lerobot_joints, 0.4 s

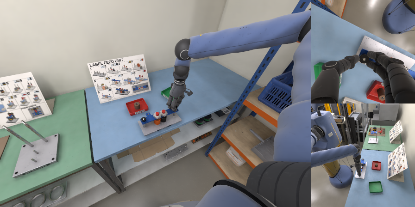R joints 114 54 -121 122 -73 5 37, 630 -332 105, 0 0 -100, -48 88 0, 20, tips 0 -22 177, 15 21 178, -15 20 177. Torso joints 704. Base. Camera 134 -34 674, 68 -22 -70, -32 -95 0
{"j1.pos": 113.9, "j2.pos": 54.4, "j3.pos": -121.1, "j4.pos": 122.5, "j5.pos": -73.2, "j6.pos": 5.2, "j7.pos": 36.5, "grip.pos": 13, "thumb_x.pos": 0.0, "thumb_y.pos": -21.5, "thumb_z.pos": 176.6, "index_x.pos": 15.2, "index_y.pos": 20.6, "index_z.pos": 177.8, "middle_x.pos": -15.2, "middle_y.pos": 20.5, "middle_z.pos": 177.4, "t1.pos": 704.1, "forward.pos": 0.0, "left.pos": 0.0, "turn_left.pos": 0.0}

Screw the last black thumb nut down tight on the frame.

{"j1.pos": 112.5, "j2.pos": 54.9, "j3.pos": -119.1, "j4.pos": 122.8, "j5.pos": -74.5, "j6.pos": 4.8, "j7.pos": 81.2, "grip.pos": 3, "thumb_x.pos": 0.0, "thumb_y.pos": -15.3, "thumb_z.pos": 174.0, "index_x.pos": 15.2, "index_y.pos": 16.2, "index_z.pos": 176.5, "middle_x.pos": -15.2, "middle_y.pos": 15.4, "middle_z.pos": 175.8, "t1.pos": 704.1, "forward.pos": 0.0, "left.pos": 0.0, "turn_left.pos": 0.0}
